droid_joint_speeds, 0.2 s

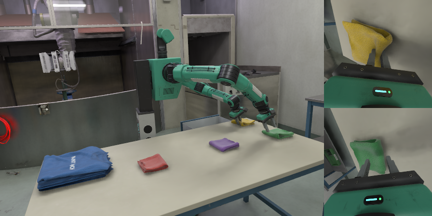R joints 92 64 -124 91 -109 41 -57, 634 -492 869, 38 -5 -93, -92 -11 -37, 50. L joints 62 -14 -90 58 40 -86 -1, 599 -180 820, 35 17 -92, -91 -18 -38, 16. Torso joints 701. Base. Camera -332 -1657 1383, 20 95 -23, 97 -22 -7

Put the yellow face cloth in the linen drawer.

[0.00, 0.00, 0.00, 0.00, 0.00, 0.00, 0.00, 0.54, 0.01, 0.01, 0.01, 0.03, 0.00, -0.03, 0.01, 0.90, 0.000, 0.000, 0.000, 0.00]
